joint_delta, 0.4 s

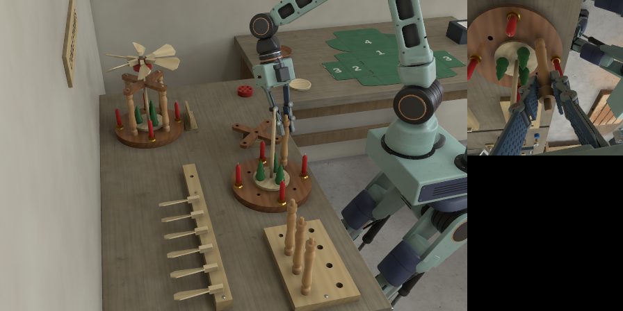R joints 50 15 23 111 12 72 -138, 367 -104 164, -11 39 -91, -96 -27 0, 21. Torso joints 297. Base. Camera 823 1000 900, -22 -79 -58, -96 27 -1

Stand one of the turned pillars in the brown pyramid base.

R498509499508498483498479 B500500500
